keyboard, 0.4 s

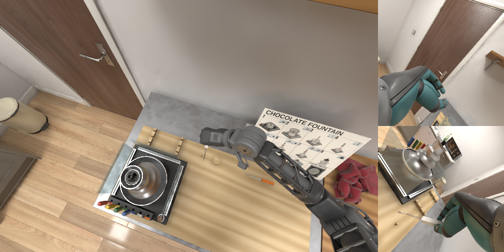R 79 644 201, 1 93 36, -99 -4 11, 2, tips 17 34 124, 18 56 126, 6 45 63, -10 43 56. L -490 402 -59, 77 34 53, 57 0 -82, 14, tips 15 -32 124, 21 -61 125, 4 -61 125, -13 -61 122. Base. Head 0 68. Camera 869, 0 93 37, 100 0 0

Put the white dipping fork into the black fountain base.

R> a58 r63 s17 i8 q15 x2
